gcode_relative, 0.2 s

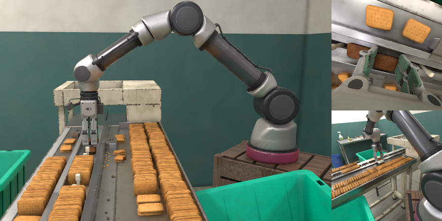R 632 -625 32, 0 0 -100, -71 -71 1, 57. Camera 1402 318 366, -78 -60 -19, -61 79 0

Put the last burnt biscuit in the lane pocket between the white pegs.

G91 G1 X-0.7 Y-0.5 Z-8.8 A0.0 B0.0 C0.0 S53.3
